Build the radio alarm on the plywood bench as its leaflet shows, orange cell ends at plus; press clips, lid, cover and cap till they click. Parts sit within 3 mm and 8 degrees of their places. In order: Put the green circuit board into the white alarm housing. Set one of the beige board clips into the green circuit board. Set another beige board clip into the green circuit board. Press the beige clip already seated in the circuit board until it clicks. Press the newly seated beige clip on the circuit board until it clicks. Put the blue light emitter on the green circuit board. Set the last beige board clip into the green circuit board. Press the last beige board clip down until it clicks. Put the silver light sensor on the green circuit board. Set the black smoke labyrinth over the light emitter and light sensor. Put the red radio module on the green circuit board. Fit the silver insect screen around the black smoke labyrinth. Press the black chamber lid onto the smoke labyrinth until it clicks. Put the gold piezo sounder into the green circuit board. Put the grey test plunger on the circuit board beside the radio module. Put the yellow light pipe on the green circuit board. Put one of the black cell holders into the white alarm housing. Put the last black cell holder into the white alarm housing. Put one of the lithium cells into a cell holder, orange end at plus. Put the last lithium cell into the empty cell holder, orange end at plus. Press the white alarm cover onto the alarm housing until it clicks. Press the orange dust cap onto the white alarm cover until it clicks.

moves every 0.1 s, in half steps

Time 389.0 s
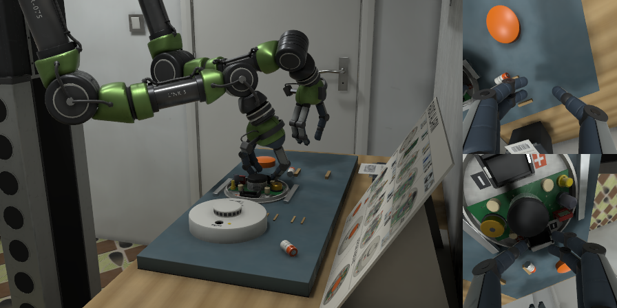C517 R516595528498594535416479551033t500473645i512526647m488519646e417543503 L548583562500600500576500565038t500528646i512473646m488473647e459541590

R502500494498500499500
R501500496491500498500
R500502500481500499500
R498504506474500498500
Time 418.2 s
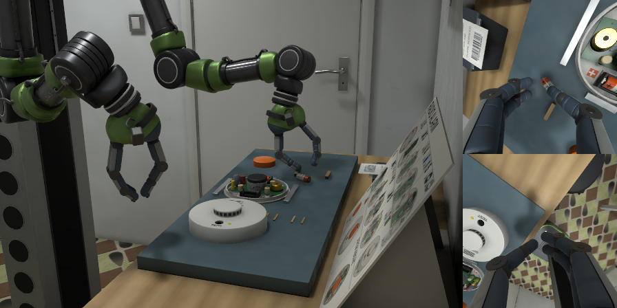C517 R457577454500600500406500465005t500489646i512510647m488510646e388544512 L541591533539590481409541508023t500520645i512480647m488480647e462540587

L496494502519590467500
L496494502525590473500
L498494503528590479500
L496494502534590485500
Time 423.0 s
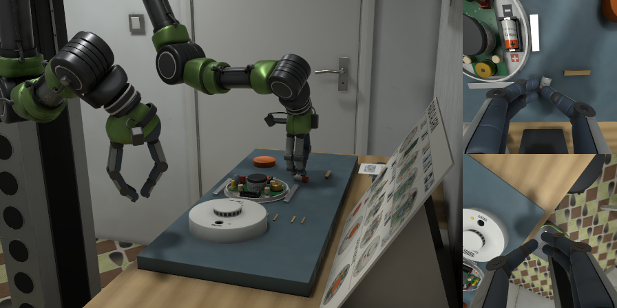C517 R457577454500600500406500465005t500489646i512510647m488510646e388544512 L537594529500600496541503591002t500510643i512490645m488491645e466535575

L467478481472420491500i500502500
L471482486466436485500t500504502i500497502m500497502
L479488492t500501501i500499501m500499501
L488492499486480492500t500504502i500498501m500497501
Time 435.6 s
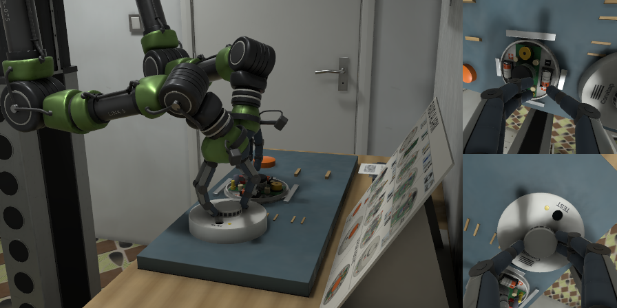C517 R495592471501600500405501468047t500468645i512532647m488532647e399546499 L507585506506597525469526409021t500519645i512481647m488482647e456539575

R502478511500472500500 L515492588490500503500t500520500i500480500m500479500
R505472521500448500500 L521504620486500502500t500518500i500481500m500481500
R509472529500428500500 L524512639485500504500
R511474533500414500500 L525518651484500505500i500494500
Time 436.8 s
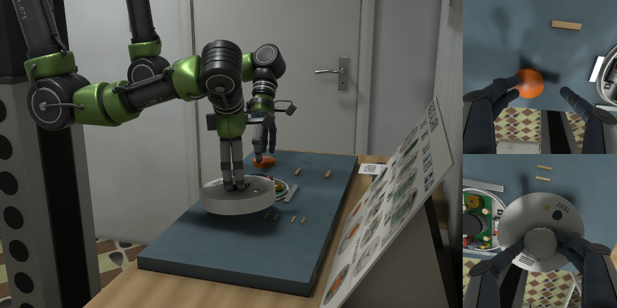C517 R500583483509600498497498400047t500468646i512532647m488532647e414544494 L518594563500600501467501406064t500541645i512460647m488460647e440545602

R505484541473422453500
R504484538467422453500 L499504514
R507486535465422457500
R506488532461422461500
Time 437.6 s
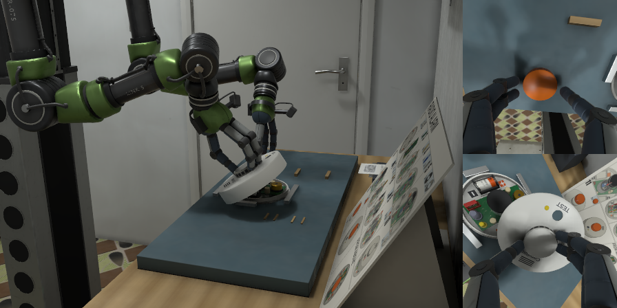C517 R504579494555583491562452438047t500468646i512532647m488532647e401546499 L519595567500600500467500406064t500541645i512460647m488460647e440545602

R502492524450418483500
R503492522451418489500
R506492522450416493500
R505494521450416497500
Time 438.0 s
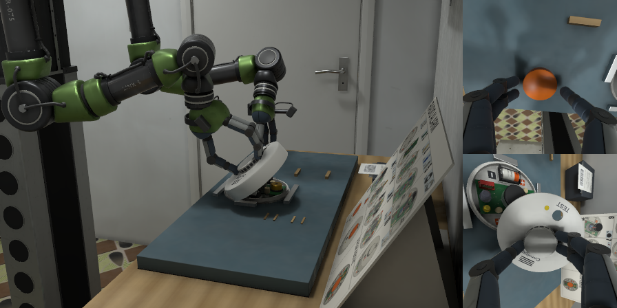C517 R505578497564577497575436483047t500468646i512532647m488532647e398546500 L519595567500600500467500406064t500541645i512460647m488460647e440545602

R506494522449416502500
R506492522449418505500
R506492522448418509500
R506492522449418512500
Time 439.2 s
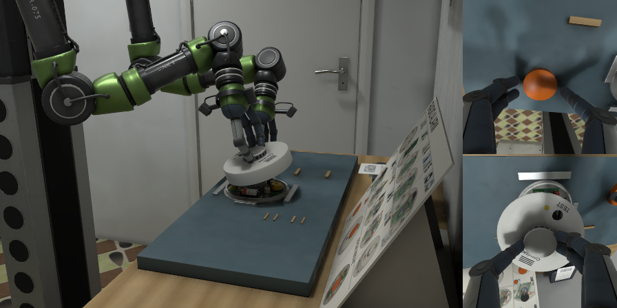C517 R509576510528596505522488597047t500468646i512532647m488532647e416544504 L519595567500600500467500406064t500541645i512460647m488460647e440545602

R516510539478428556500
R515526536485428544500
R511542528491434526500
R504554518496450512500
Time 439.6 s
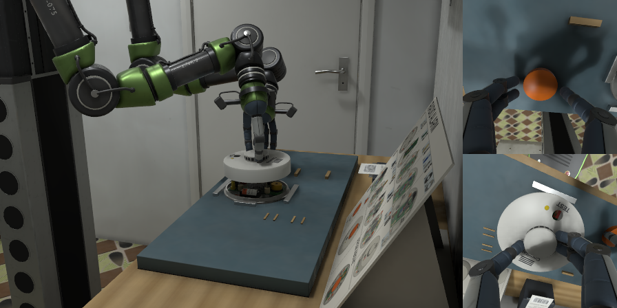C517 R512580515502600501486500599047t500468646i512532647m488532647e426541508 L519595568500600500467500406064t500541645i512460647m488460647e440545602

R500556510
R498542503
hold
hold
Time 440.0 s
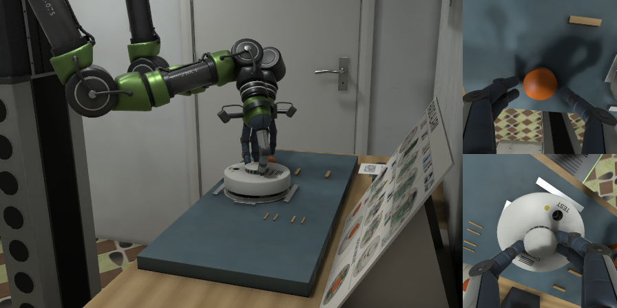C517 R512587516500600500473500596047t500468646i512532647m488532647e425541508 L518595567500600500467500406064t500541645i512460647m488460647e440545602

hold
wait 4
R496498499
hold
L497498498
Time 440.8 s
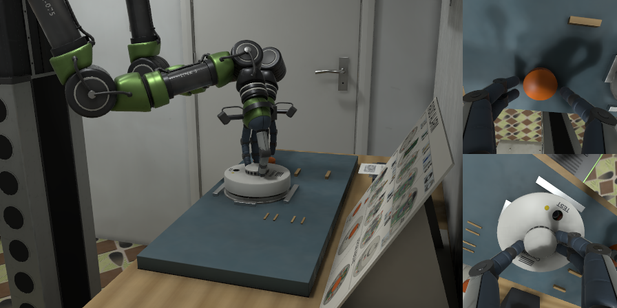C517 R512587516500600500473500596047t500468646i512532647m488532647e425541508 L519595567500600500467500406064t500541645i512460647m488460647e440545602

hold
hold
R498498499
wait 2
R497500498498498499500 L500506500
R497504498 L500514500
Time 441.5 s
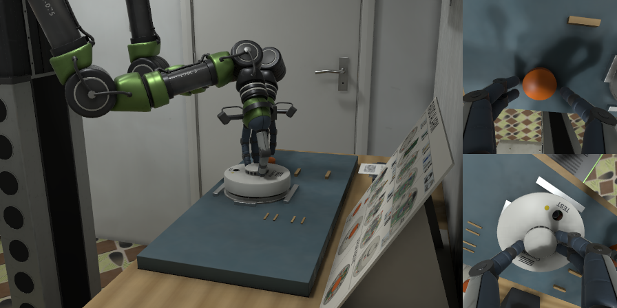C517 R512587516500600500473500596047t500468646i512532647m488532647e424541508 L519595567500600500467500406064t500541645i512460647m488460647e440545602

R496508499 L500520500
R496510499 L498520499
L498514499
hold
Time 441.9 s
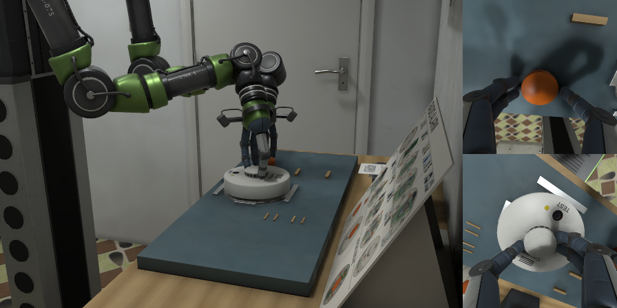C517 R511589516501600500472501596047t500468646i512532647m488532647e424542508 L519598567500600500467500406064t500541645i512460647m488460647e440545602

hold
Lt500496500i500504500m500504500
Lt500495500i500505500m500505500
Lt500495500i500505500m500505500
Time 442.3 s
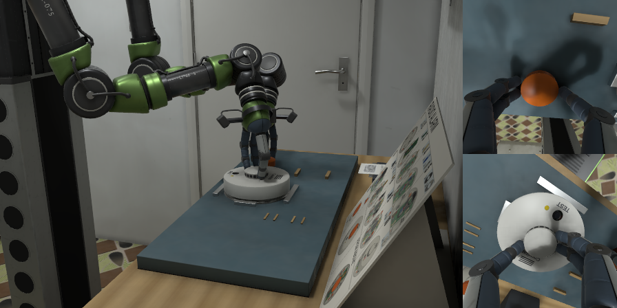C517 R511589516501600500472501596047t500468646i512532647m488532647e424542508 L519599567500600500467500406057t500538645i512463647m488463647e440545602

Lt500495500i500505500m500505500
Lt500499500i500501500m500501500
Lt500496499i500503499m500503499
Lt500493499i500505499m500505499
hold
Lt500493499i500505499m500506499
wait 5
R498504499t500514497i500489498m500488497
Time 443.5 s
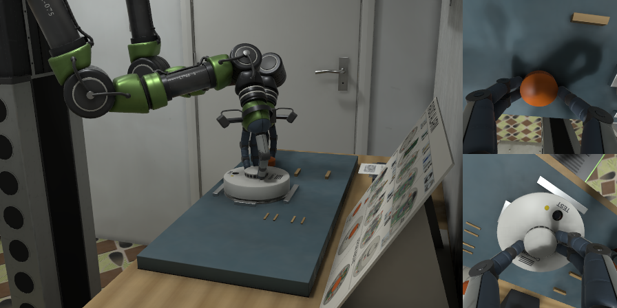C517 R511589516501600500472501596047t500468646i512532647m488532647e424542508 L519599567500600500467500406053t500535645i512465646m488465646e440545602

R497510500497498500500t500524492i500481495m500480494
R497514500t500530489i500476493m500476492
R497514500i500476493
R498516499500500500500i500475493m500475493
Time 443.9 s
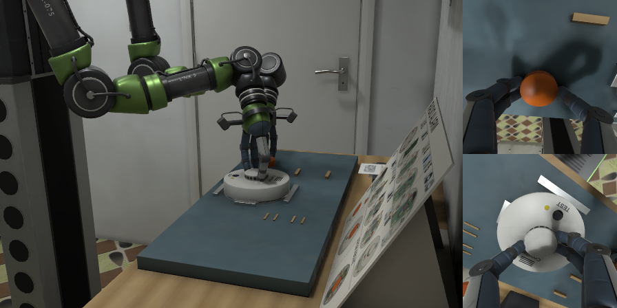C517 R511590516500600499472502596044t500469645i512531646m488531646e424541508 L519599567500600500467500406053t500535645i512465646m488465646e440545602

R497520498
R496524499
R496526499
Rt500530489m500477494
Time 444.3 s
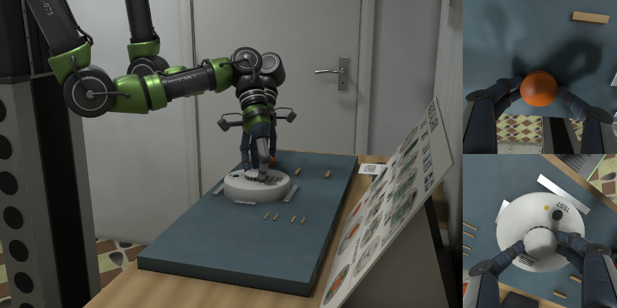C517 R512591516500600500472501596044t500469645i512531646m488530646e424541508 L519599567500600500467500406053t500535645i512465646m488465646e440545602

R497524498
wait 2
R496520499
R496516499
R496512499
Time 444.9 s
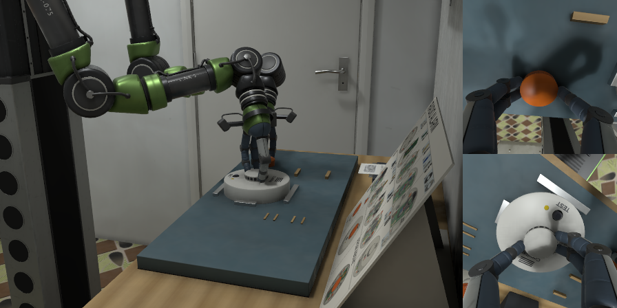C517 R512591516500600500472500596044t500469645i512531646m488530646e424541508 L519599567500600500467500406053t500535645i512465646m488465646e441545602

R496508499
R496504499
R496502499t500523493i500482496m500482496
R496500499t500508498i500494499m500494499
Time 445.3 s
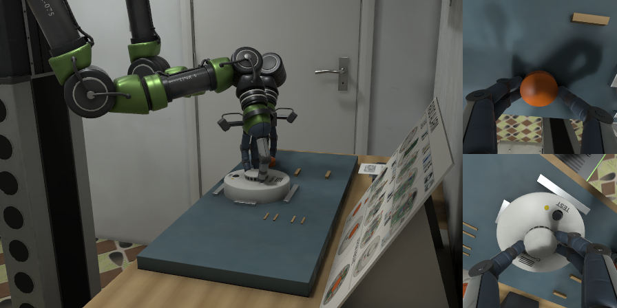C517 R512591516500600499472501596045t500469645i512531646m488530646e424541508 L519599567500600500467500406053t500535645i512465646m488465646e441546602

Rt500499500i500501500m500501500
Rt500498500i500502500m500502500
Rt500498500i500502500m500502500
hold
R496500499 L498496499
R497486498i500501500 L498488493
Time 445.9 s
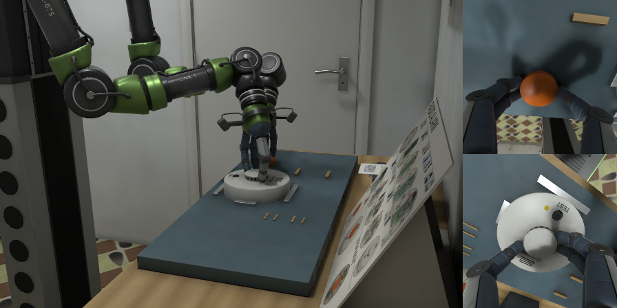C517 R511591516500600499472501596050t500466645i512533646m488533646e424542508 L519599567500600500467500406053t500535645i512465646m488465646e440545602

R495472494 L496476482
R488460479500502500500 L492466457
R477458461 L487458430
R463458433500506500500 L483456405498502499500
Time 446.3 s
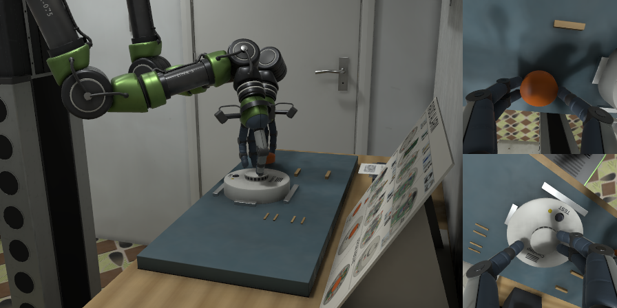C517 R510585513500600499473501596051t500466645i512534646m488534646e423542507 L518594561500600500467500406053t500535645i512465646m488465646e441545602

R452458410500508500500t500499500m500501500 L479456387
R444458394500510500500i500500501 L479458377
R440462386502510501500t500499501i500501501 L478460372
R437466384502508501500 L479462370
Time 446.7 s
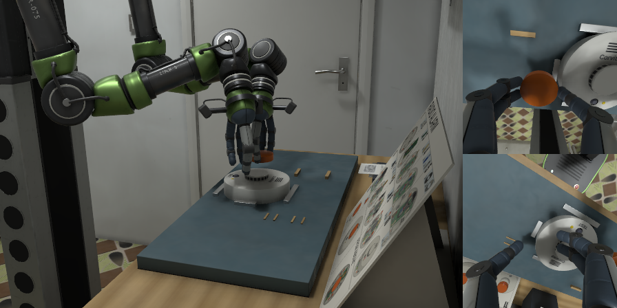C517 R502579497500600500477500597053t500465645i512535647m488534646e415544503 L515588542500600500466500406053t500535645i512465646m488465646e445545599

R439472388500508500500 L478466369
R449482405500508500500 L477474373496502499500
R459492425m500500501 L479484380
R473498453 L481498404
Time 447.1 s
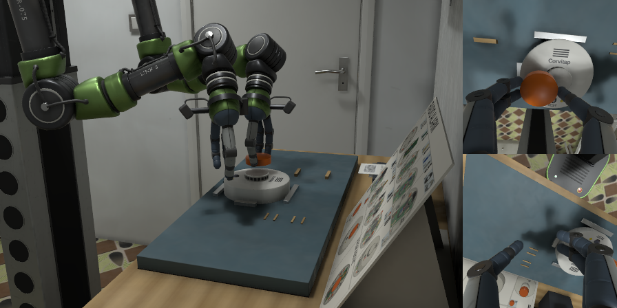C517 R494577482500600500481500598053t500465646i512535647m488535646e408545500 L512584523501600499465499406053t500535645i512465646m488465646e450544592

R485500476 L487510430
L493512460
hold
hold
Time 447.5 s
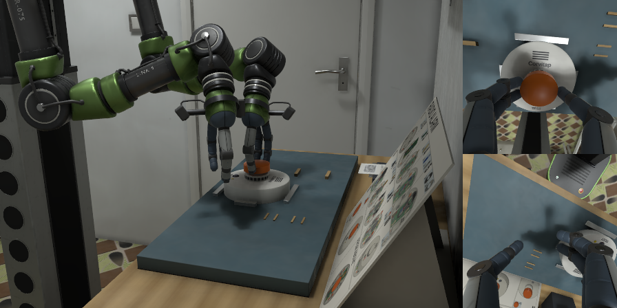C517 R493577480500600500481500598053t500465646i512535647m488535647e407545499 L511586516501600499465499406053t500535645i512465646m488465646e452543589

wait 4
R499500502
hold
L498500503
hold
hold
L498502503502500501500
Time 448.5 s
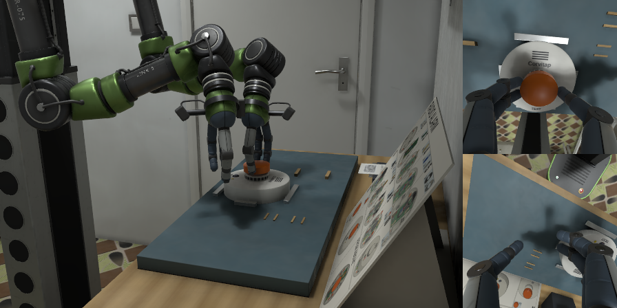C517 R493577481500600500481500598053t500465646i512535647m488535647e407545499 L511586516501600498465499406053t500535645i512465646m488465646e452543589

L499504504502498504500
L499508504
L500508503
L499506502502500501500
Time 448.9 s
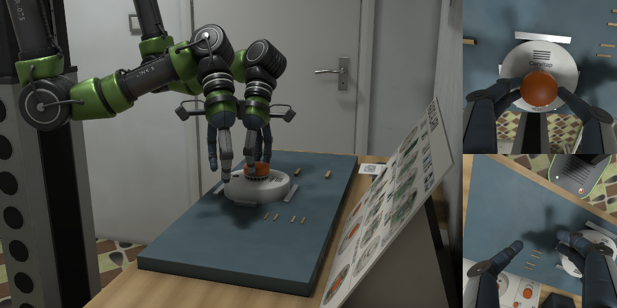C517 R493577480500600500481500598053t500465646i512535647m488535647e407545499 L511587516499600499466499406053t500535645i512465646m488465646e452543589

hold
hold
hold
L497506500t500486497i500511499m500511499
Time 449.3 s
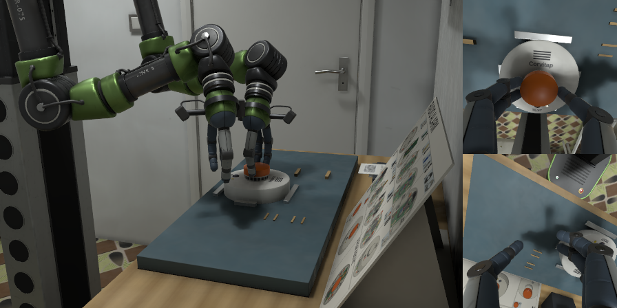C517 R493577480500600500481500598053t500465646i512535647m488535647e407545499 L511587516499600500466499406053t500535645i512465646m488465646e452543588

L497512500t500476493i500519497m500519496
L497518500t500469489i500524494m500525494
L499520502t500470490
L499520502i500525493m500526493
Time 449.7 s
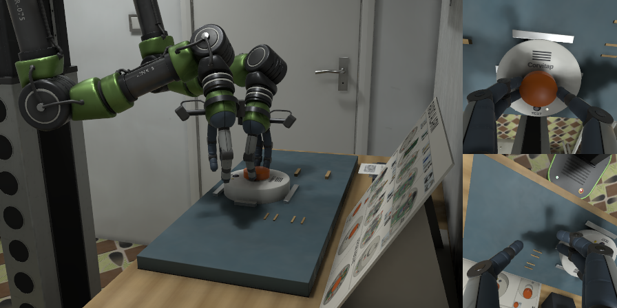C517 R493577480500600500481500598053t500465646i512535647m488535647e407545499 L511590516499600500466499406050t500533644i512466647m488465646e452543588

L499518502
L498518503
L498522503
hold
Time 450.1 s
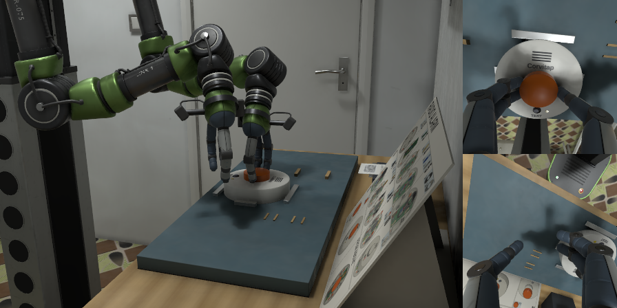C517 R493577481500600500481500598053t500465646i512535647m488535647e407545499 L511591516499600500466499406050t500533644i512466646m488466646e452543588

R502500501 L498520503
hold
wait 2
L498514503
L498510503
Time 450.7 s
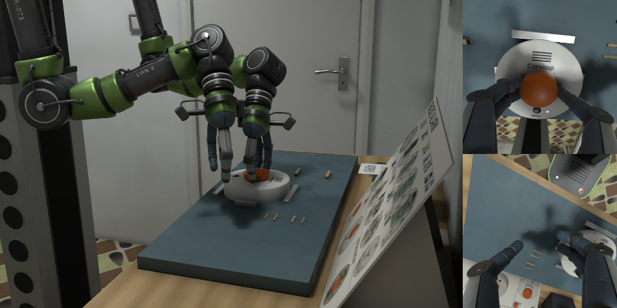C517 R493577481500600500481500598053t500465646i512535647m488535647e407545499 L511591516499600500466500406050t500533644i512466646m488466646e452543588

L498504503
L498500503t500477494i500518497m500519497
Lt500492498i500506499m500507499
L498500503t500501500i500499500m500499500
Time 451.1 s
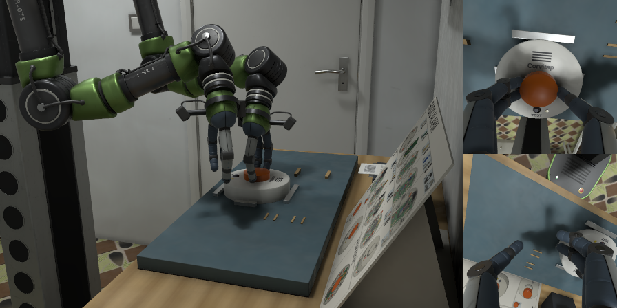C517 R493577481500600500481500598053t500465646i512535647m488535647e407545499 L511591516499600500466500406052t500535644i512466646m488465646e452543588

Lt500502500i500498500m500498500
Lt500502500i500497500m500497500
hold
Lt500501500
Li500498500
L499498502
L499484502
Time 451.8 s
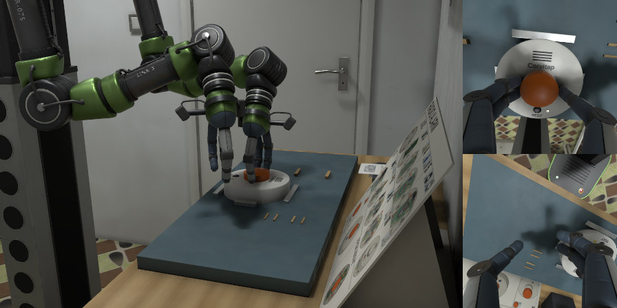C517 R493577481500600500481500598053t500465646i512535647m488535647e407545499 L511591516499600500466499406058t500538644i512463646m488462646e452543589

L502470507
L512458524500496500500
L524454545500494500500
L538454573500488500500t500501500
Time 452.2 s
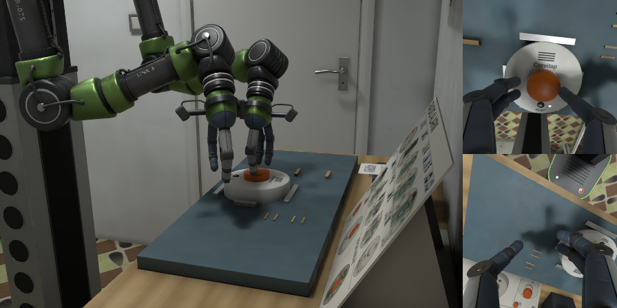C517 R493577481500600500481500598053t500465646i512535647m488535647e407545499 L513586519499600500467499406058t500538644i512462646m488462646e452543589

L548456593501486498500t500501501
L557460607501484498500i500499501
L561464612501484498500t500501501
L563470614501484498500
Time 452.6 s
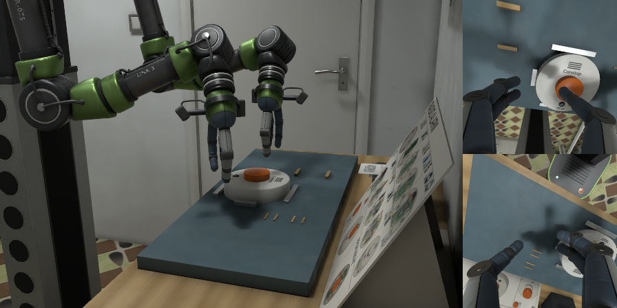C517 R493577481500600500481500598053t500465646i512535647m488535647e407545499 L521580534499600499475499403060t500539645i512461646m488462646e453543593

L559476611501484498500
L551486595501486498500
L540494574501490498500
L524500545
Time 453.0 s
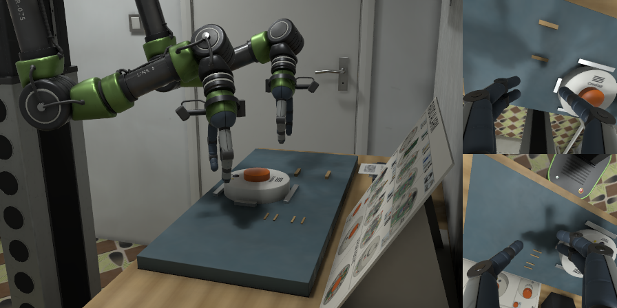C517 R493577481500600500481500598053t500465646i512535647m488535647e407545499 L530577549500600499482499402061t500539645i512461647m488462646e455543596

L512502524503496500500
L503500510
hold
hold
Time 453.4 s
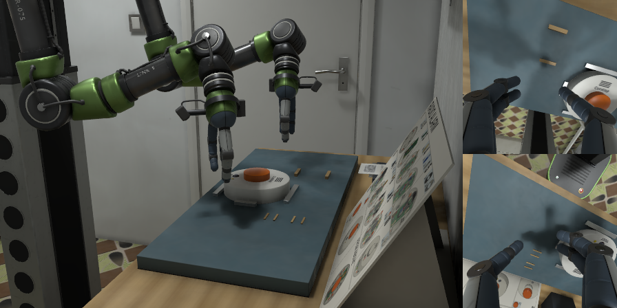C517 R493577481500600500481500598053t500465646i512535647m488535647e407545499 L532577552500600500484500401061t500539646i512461647m488462646e455543596

hold
hold
hold
hold
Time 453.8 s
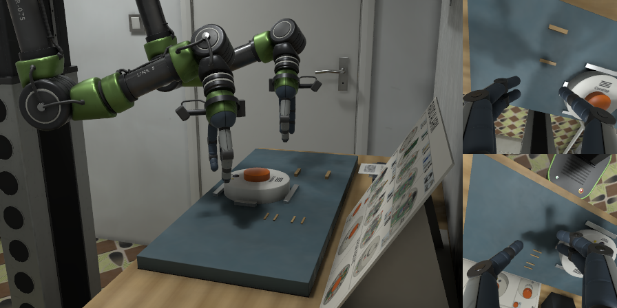C517 R493577481500600500481500598053t500465646i512535647m488535647e407545499 L532577552500600500484500401061t500539646i512461647m488462646e455543596

hold
hold
hold
hold
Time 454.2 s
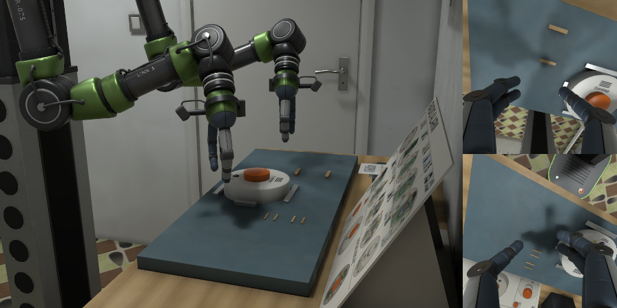C517 R493577481500600500481500598053t500465646i512535647m488535647e407545499 L532577552500600500484500401061t500539646i512461647m488462646e455543596

done
